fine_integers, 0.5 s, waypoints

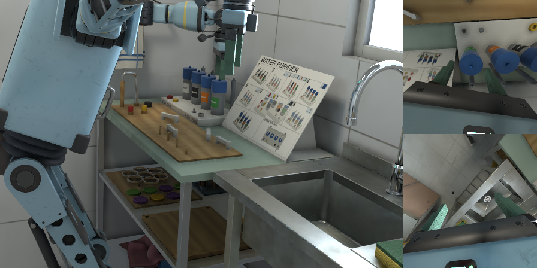R 334 -371 353, -1 0 -100, 42 91 0, 110. L 543 418 186, -1 0 -100, 7 100 0, 70. Base. Camera -36 -1508 543, 25 93 -28, 97 -24 6
33372,-37073,35294,-6782,-30622,21,11000,54332,41841,18612,-1142,-31304,14,7009,0,0,0

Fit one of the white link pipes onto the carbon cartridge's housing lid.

33368,-37080,35281,-6782,-30623,22,11000,50626,32720,18397,6384,-30771,83,2770,0,-2,1
